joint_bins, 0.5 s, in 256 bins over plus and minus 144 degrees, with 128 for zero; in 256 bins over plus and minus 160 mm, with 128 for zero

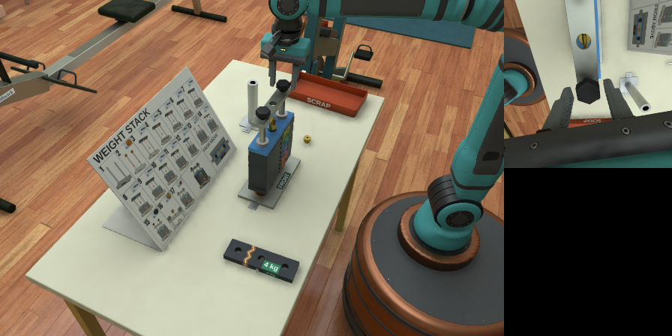R joints -60 -4 95 0 89 103, 342 479 298, 1 0 -100, 69 73 1, 44. Base. Camera -461 942 914, 64 -30 -71, -43 -90 0

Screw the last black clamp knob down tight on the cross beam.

128 128 128 128 128 75 102 128 128 128
